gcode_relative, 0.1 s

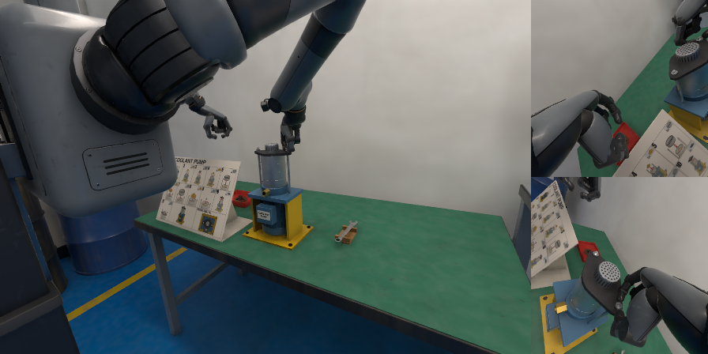R 583 -49 306, 0 -1 -100, 76 64 -1, 5, tips 17 30 107, 25 59 108, 6 44 69, -13 41 61. L 552 253 351, 1 0 -100, -97 26 -1, 6, tips 18 -31 108, 25 -62 109, 6 -43 74, -13 -40 67. Base. Camera -94 -499 456, 74 61 -27, 62 -78 -8

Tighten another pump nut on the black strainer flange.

T1 G91 G1 X0.6 Y0.1 Z0.3 A0.0 B0.0 C4.8 S4.7
T1 M100 (thumb) -0.2 1.9 0.8
T1 M100 (index) 0.0 -2.8 0.1
